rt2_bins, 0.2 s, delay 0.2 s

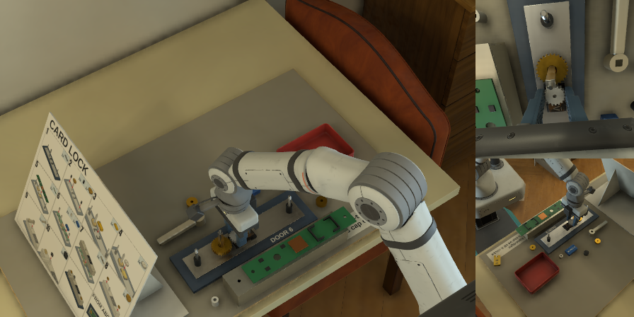R 544 229 840, 0 0 -100, 99 12 -1, 30. Camera -289 591 2261, 56 -25 -79, -45 -89 -3

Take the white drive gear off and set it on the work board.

0 144 127 135 128 128 128 199
